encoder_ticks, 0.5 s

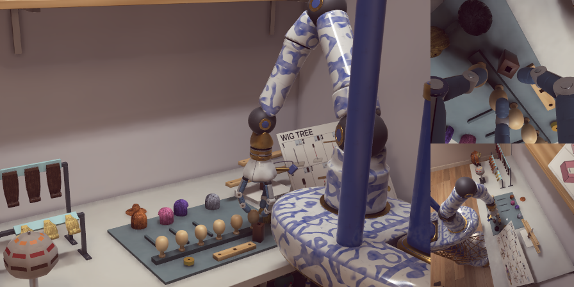R joints 26 36 36 138 -62 23 -53, 367 32 105, 1 -1 -100, -44 90 -1, 42, tips 0 -29 146, 25 14 147, -25 14 147. Torso joints 589. Base. Camera -736 963 747, 78 -55 -30, -58 -82 1
2349,2453,2455,3614,1345,2311,1449,42,0,-29,146,25,14,147,-25,14,147,589,0,0,2048

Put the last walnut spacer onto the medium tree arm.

2311,2462,2413,3626,1297,2282,1490,42,0,-29,146,26,14,147,-25,14,147,588,0,0,2048
